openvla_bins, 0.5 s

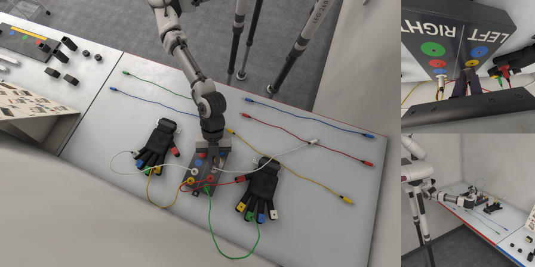R 46 112 624, 6 86 51, 100 -4 -5, 11. Base. Camera 1534, -7 -29 -95

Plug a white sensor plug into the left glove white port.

127 124 125 130 128 130 60 128 128 128
